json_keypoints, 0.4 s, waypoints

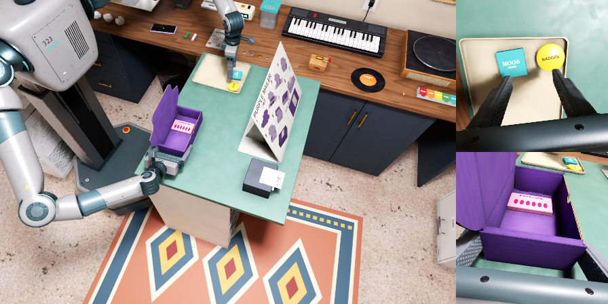R 509 -13 22, -15 90 -40, 99 16 0, 120. L 564 439 77, 0 -1 -100, 23 -97 1, 67. Base. Camera 982 -524 1101, -21 46 -86, 91 42 1
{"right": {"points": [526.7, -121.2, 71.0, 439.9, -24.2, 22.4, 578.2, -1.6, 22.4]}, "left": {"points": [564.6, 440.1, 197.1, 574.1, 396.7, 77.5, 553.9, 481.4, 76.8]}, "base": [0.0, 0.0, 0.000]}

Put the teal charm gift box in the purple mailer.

{"right": {"points": [526.7, -120.9, 71.0, 443.6, -23.2, 22.5, 574.6, -1.9, 22.4]}, "left": {"points": [572.0, 482.1, 192.6, 582.2, 439.6, 72.7, 561.3, 524.1, 72.5]}, "base": [0.1, 0.1, 0.000]}
